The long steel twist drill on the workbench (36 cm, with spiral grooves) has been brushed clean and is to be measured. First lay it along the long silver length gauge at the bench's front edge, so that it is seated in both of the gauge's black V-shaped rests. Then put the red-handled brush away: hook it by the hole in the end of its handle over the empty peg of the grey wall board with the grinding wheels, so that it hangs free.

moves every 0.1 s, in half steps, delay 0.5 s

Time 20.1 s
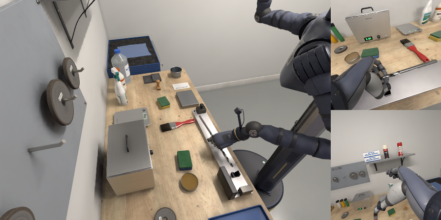C543 R587516497453552429413461529096t515488623i521606624m504606625r487607622l472604602e651574553 L558679387487588545596500528000t517464607i519445609m507455563r490457556l478458551e658625332

L512504479
L507504489500502500500
hold
L500500498
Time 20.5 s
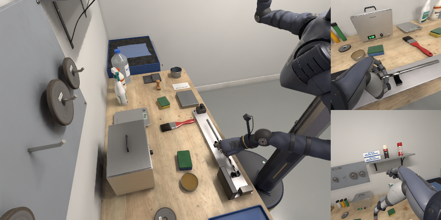C543 R587516497453552429413461529096t515488623i521606624m504606625r487607622l472604602e651574553 L564679377489588546597500524000t517464607i519445609m507455563r490457556l478458551e661614324

hold
hold
L500502500502498500500
L500506498
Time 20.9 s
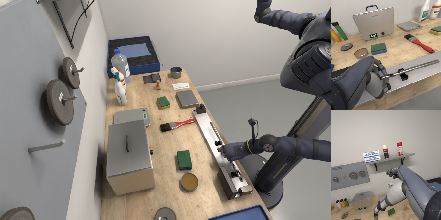C543 R587516497453552429413461529096t515488623i521606624m504606625r487607622l472604602e651574553 L567680373490588546598500522000t517464607i519445609m507455563r490457556l478458551e662608321

L502512498502496500500
L502514498502496500500
L500514498502496500500
L500514498500498500500
L500510500496500500500
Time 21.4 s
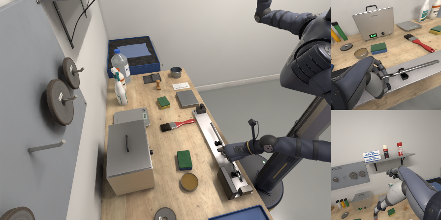C543 R587516497453552429413461529096t515488623i521606624m504606625r487607622l472604602e651574553 L567680372490588546598500522000t517464607i519445609m507455563r490457556l478458551e662608321

L500506500492500499500
L500502500492500497500t503486492i503514489
L502498500492500497500
L500498500
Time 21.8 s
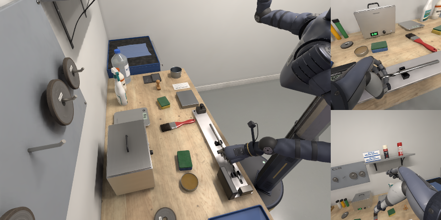C543 R587516497453552429413461529096t515488623i521606624m504606625r487607622l472604602e651574553 L567683372488588547597500524000t517464607i519445609m507455563r490457556l478458551e663610322

hold
hold
hold
Lt502493497i502508495
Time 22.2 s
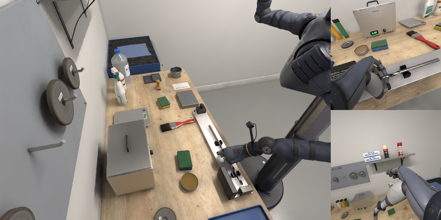C543 R587516497453552429413461529096t515488623i521606624m504606625r487607622l472604602e651574553 L567685372489590543597500524000t517464607i519445609m507455563r490457556l478458551e663612324

Lt500499500i500501500
Lt500502500i500498500
Lt500503500i499497500
Lt500505501i499496500
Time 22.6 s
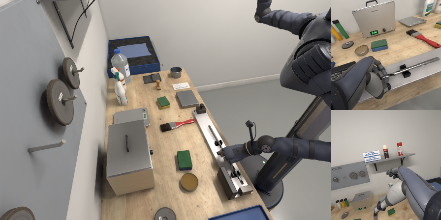C543 R587516497453552429413461529096t515488623i521606624m504606625r487607622l472604602e651574553 L567685372490590541597500524000t518465607i519445609m507455563r490457556l478458551e663613325

Lt500507500i499491499m500501503r500501502l500501501
Lt500504500m500500506r501503503l500500503
Lt500502499m500500506r500502506l500501503
Lm500500506r500501504l501502506
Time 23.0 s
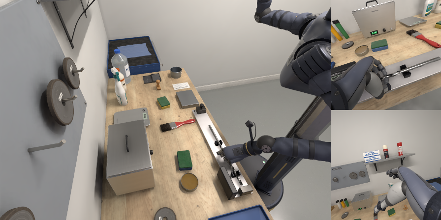C543 R587516497453552429413461529096t515488623i521606624m504606625r487607622l472604602e651574553 L567685372490590541597500524001t518466607i519444609m507455563r490457556l478458551e663613325

Lm500501505r500500503
L500498500m500501504r500500502
L500494500r500500502l500500502
L500484500r500500502
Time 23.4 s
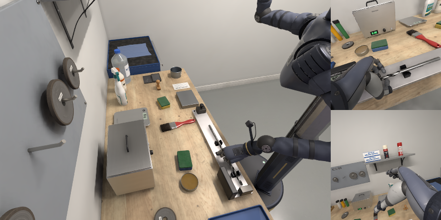C543 R587516497453552429413461529096t515488623i521606624m504606625r487607622l472604602e651574553 L567685372490590541597500524011t518472607i518435608m507456567r490460558l478459553e663613325

L500472500r500500502
L502460502502500500500r500500502
L502450500504500500500e500468478
L500452500504500502500e499468478
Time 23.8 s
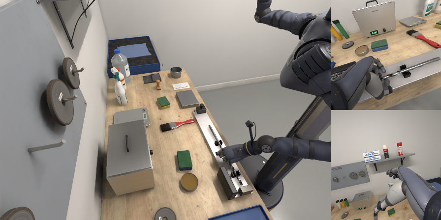C543 R587516498453552429413461529096t515488623i521606624m504606625r487607622l472604602e651574553 L567685372490590541597500524011t518472606i517434608m507457573r490460563l479461558e663612325

L500464500504500500500e500476484
L500478500e501486492
Le500494496
hold
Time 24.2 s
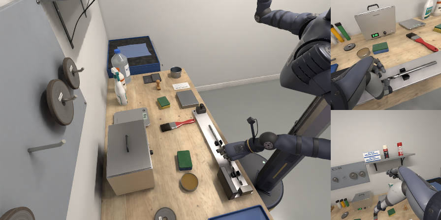C543 R587516497453552429413461529096t515488623i521606624m504606625r487607622l472604602e651574553 L567678372490590542597500525011t518472606i517434608m507457574r490460565l478461559e664610323

hold
Lt500501501i500499502m500500501
Lt500507509i499491511m499499512
Lt500521517i500476517m498489532
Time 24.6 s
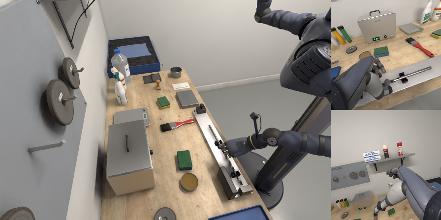C543 R587516497453552429413461529096t515488623i521606624m504606625r487607622l472604602e651574553 L567671372489589544597500525011t518472606i517434608m507457574r490460566l478461559e664605320

Lt499531516i503467513m499461547
Lt500530508i506472505m501441537
Lt498520500i506486499m502455517
Lt498510498i504495499m501474502
Lm500489500
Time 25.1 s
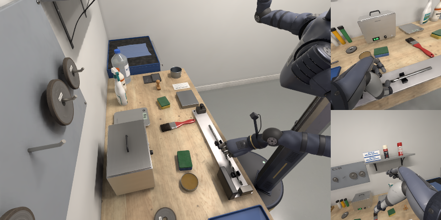C543 R587516497453552429413461529096t515488623i521606624m504606625r487607622l472604602e651574553 L567671372489589544597500525018t518476612i517428616m506457581r490460566l478461559e664604320

hold
L498500502500502502500t499491501i500509501m500511500
L494500503498504502500t499489501i500512501m500511499
L485502506496508504500t500485501i500512500m500510499
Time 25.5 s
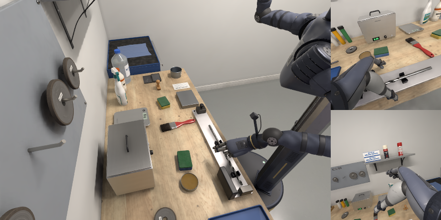C543 R587516498453552429413461529096t515488623i521606624m504606625r487607622l472604602e651574553 L567671372489589544597500525095t517510624i522397625m506402626r490460566l478461559e664604320

L476502513491512505500t500489500i500509500m500505500
L467502520489518507500t500493500i500502500m500505500
L459500526485522508500i500502500m500503500
L452500531483526508500t500497500i500499500m500501500
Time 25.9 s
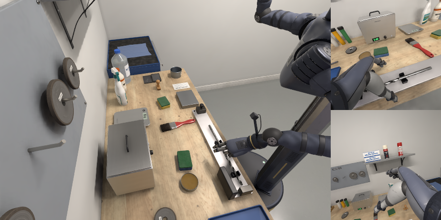C543 R587516498453552429413461529096t515488623i521606624m504606625r487607622l472604602e651574553 L567671372489589544597500524091t515507624i523401626m506401626r490460566l478461559e664604319

L450500535483528510500t500488500i500505500m500504500r500500499l501500499
L450500535483528510500t500499500i500502500m500503500r500500501l501500500
L450498537483528510500t500495500i500503500m500504500r500499500e411508484
L452498537483528510500t500506500i501500500m500501500r500500501l500500501e407502485
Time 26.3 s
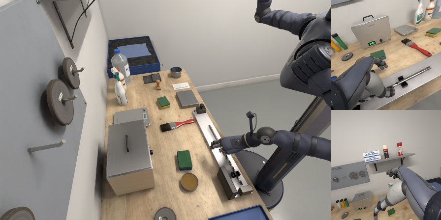C543 R587516498453552429413461529096t515488623i521606624m504606625r487607622l472604602e651574553 L561672375490591539599506513069t515494624i523410626m506409625r490460566l478461559e657607317

L453498539485528510500
L453500539485528510500
L455498539483528510500
L457498539483528510500i499500500
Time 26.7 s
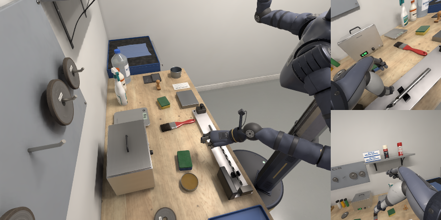C543 R587516497453552429413461529096t515488623i521606624m504606625r487607622l472604602e651574553 L550672382490595529599513492060t515488624i523413626m506413625r490460566l479461559e641612314

L459498540483528510500
L459498542483530510500
L461498540485530510500
L461494538485528510500
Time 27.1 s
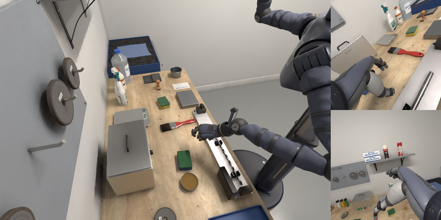C543 R587516497453552429413461529096t515488623i521606624m504606625r487607622l472604602e651574553 L541672389488597521594517472064t515492625i524414626m506413625r490460566l479461560e621612312

L463492538483528510500
L467490539483528510500
L468490537485528510500
L468488537485528510500
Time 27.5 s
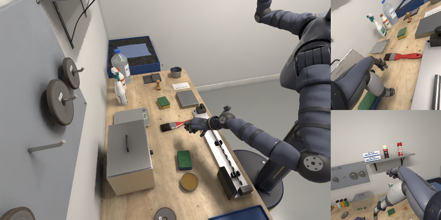C543 R587516497453552429413461529096t515488623i521606624m504606625r487607622l472604602e651574553 L531672398484598509583519448065t515493625i523414626m506413625r490460566l479461560e603611314

L468490537483528510500
L467494539483528510500
L467502539485528510500
L463508538485528510500
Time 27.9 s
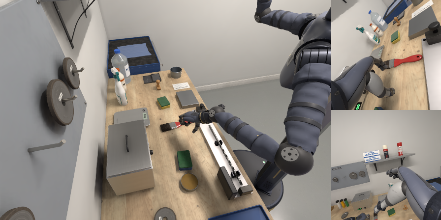C543 R587516497453552429413461529096t515488623i521606624m504606625r487607622l472604602e651574553 L523670406477597501569517430065t515493625i523414626m506413625r490460566l479461560e589609318

L461514538485526510500
L462520536487524509500
L468524531489520507500
L475520523493514505500
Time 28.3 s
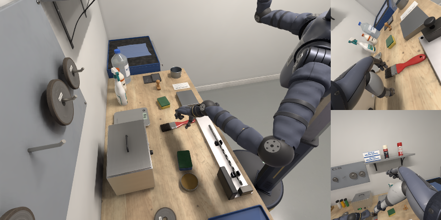C543 R587516497453552429413461529096t515488623i521606624m504606625r487607622l472604602e651574553 L516669414470595494552511415065t515493625i523414626m506413625r490460566l479461560e579609325

L484516514496508504500
L491512505498504502500
L498508502
hold
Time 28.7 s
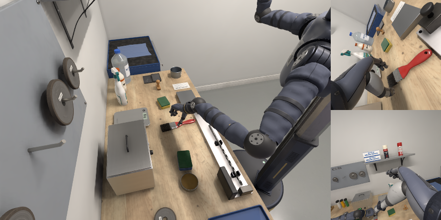C543 R587516498453552429413461529096t515488623i521606624m504606625r487607622l472604602e651574553 L507672421462592490534504406065t515493625i523414626m506413625r490460566l479461560e572612334

L502502500
hold
hold
hold
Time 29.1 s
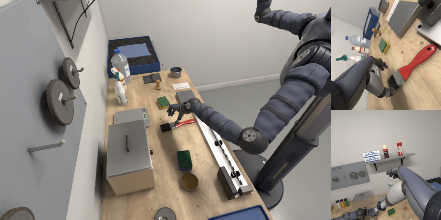C543 R587516498453552429413461529096t515488623i521606624m504606625r487607622l472604602e651574553 L504676424459591489529502404065t515493625i523414626m506413625r490460566l479461560e569614339

L500508498
L500518498
L500530498
L500538498
L502536500
L500528500
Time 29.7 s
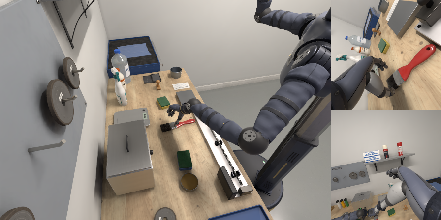C543 R587516498453552429413461529096t515488623i521606624m504606625r487607622l472604602e651574553 L504676424459591489529502404065t515493625i523414626m506413625r490460566l479461560e569614339

L500520500
L502518498
L502514498
L500508500
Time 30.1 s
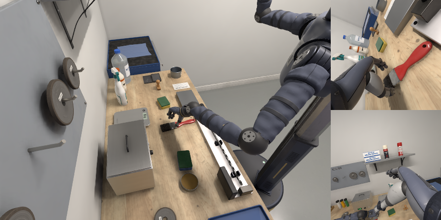C543 R587516497453552429413461529096t515488623i521606624m504606625r487607622l472604602e651574553 L504682423459591489529502404065t515493625i523414626m506413625r490460566l479461560e570617340

hold
hold
Li501499500
hold
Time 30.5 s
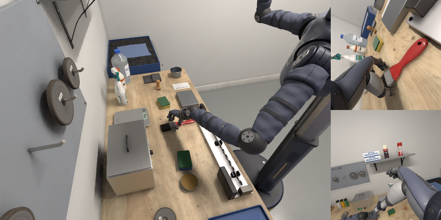C543 R587516498453552429413461529096t515488623i521606624m504606625r487607622l472604602e651574553 L504687423459591490529502404065t515493625i523414626m506413625r490460566l479461560e571619342

Lt500496500i501503500m500504500
L500502500t500495500i500504500m500505500
Lm500505500
Lt500496500i500504500m500505500
Lt500496500i500504500m500505500
Lt500496500i500504500m500505500
Lt500496500i500505500m500505500
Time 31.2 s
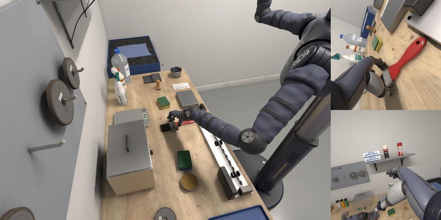C543 R587516497453552429413461529096t515488623i521606624m504606625r487607622l472604602e651574553 L504688423459591490529502404063t515492625i524414626m506414625r490460566l479461560e571619342

Lt500501500m501500500
Li501505500
Li501505500m500499500
hold
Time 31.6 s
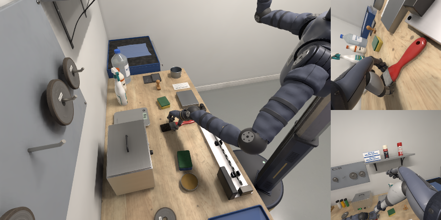C543 R587516498453552429413461529096t515488623i521606624m504606625r487607622l472604602e651574553 L504688424459591490529502404053t515487625i523417626m506421625r490460566l479461560e571619342

Li500505500
Li500506500
hold
Lt500493499i500504499m500504499r500500499
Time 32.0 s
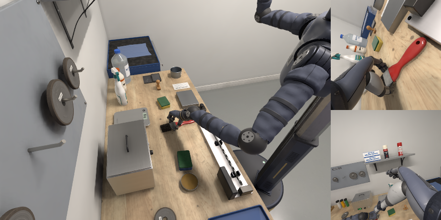C543 R587516498453552429413461529096t515488623i521606624m504606625r487607622l472604602e651574553 L504688424459591490529502404051t515487625i524421626m506422625r490460566l479461560e571619342

Lt501478496i499509498m500510497r500500497l500500498
Lt503466491i499516496m500516495
Lt503465491i498519496m500516495r500500497l501500497
Lt503465490i498521495m500517495r500500497
Lm500516496r500500497l501499497
Li498521495r500500497
Lr500500497l500500498
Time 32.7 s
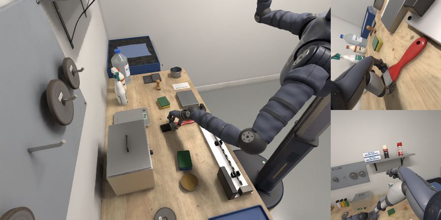C543 R587516498453552429413461529096t515488623i521606624m504606625r487607622l472604602e651574553 L504688424459591490529502404046t515484624i523423625m506424625r490460564l479461559e571619342

Lr500499497l500500498
hold
L500500498t504465490r500499498l500499498
L500496498
L500490500
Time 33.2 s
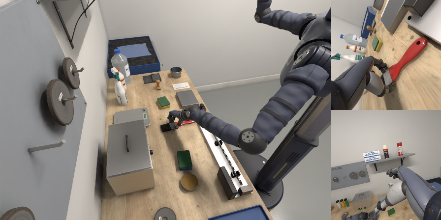C543 R587516498453552429413461529096t515488623i521606624m504606625r487607622l472604602e651574553 L504688424459591490529502404044t515483624i524424625m506425624r490460560l479460554e571619342

L500480500500498500500r499499499l500499499
L498466500502494502500
L500456500504492500500
L500444498506486501500r500498499
L501438494508480503500
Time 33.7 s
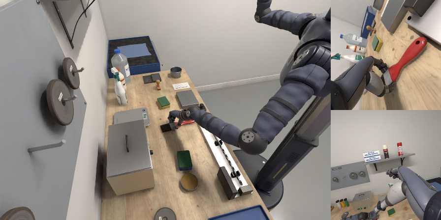C543 R587516498453552429413461529096t515488623i521606624m504606625r487607622l472604602e651574553 L504687423459591489529502404044t515483624i524424625m507426624r490459557l479459552e571619342

L500436486510476503500
L500434478514472504500
L499436470514468504500
L500442462514466504500
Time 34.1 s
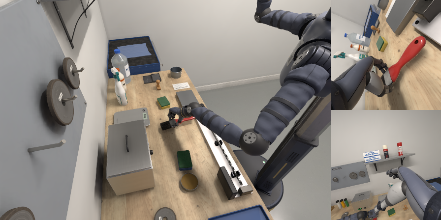C543 R587516498453552429413461529096t515488623i521606624m504606625r487607622l472604602e651574553 L504680423459591489533504406044t515483624i524424625m507426625r490458556l478458551e571618340

L501446456513464506500
L501450454515464506500t505465489
L499450452516466504500
L499450452514466504500e519488476
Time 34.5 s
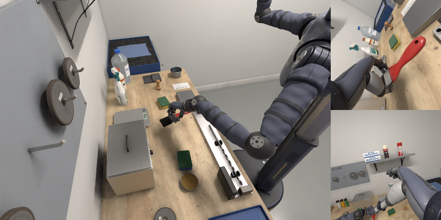C543 R587516498453552429413461529096t515488623i521606624m504606625r487607622l472604602e651574553 L504666420459591489550513415043t515483624i524424625m507426625r490457556l478458551e574616335

L499450452514466504500e518490480
L501452452514466504500e518494484
L501452452514464504500e518498486
L499450452514464504500
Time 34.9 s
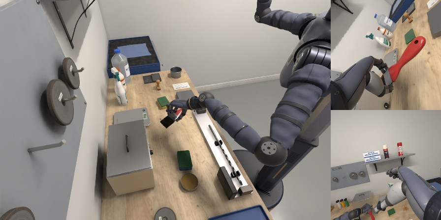C543 R587516498453552429413461529096t515488623i521606624m504606625r487607622l472604602e651574553 L504655410459590489570524432043t515483624i524424625m507426625r490457556l478458551e580615329

L499450452514466504500
L499450452513466506500
L499452452514464504500
L499454452514464504500
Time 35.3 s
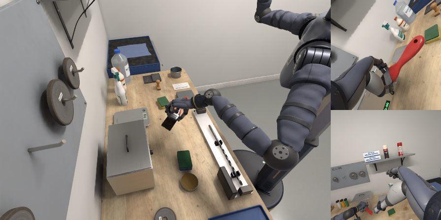C543 R587516497453552429413461529096t515488623i521606624m504606625r487607622l472604602e651574553 L504644400459591489583532455043t516483624i524423625m507426625r490457556l478458551e584613324

L497456451514466504500
L495460451514466504500
L494462449514466504500
L492464447513466506500
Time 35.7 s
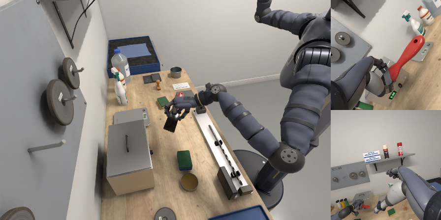C543 R587516497453552429413461529096t515488623i521606624m504606625r487607622l472604602e651574553 L504633389459590488590538481043t516483624i524423625m507426625r490457556l478458551e588614322

L492468447514464504500e495506506
L490470447516464504500
L488470446514466504500
L488470444514466504500
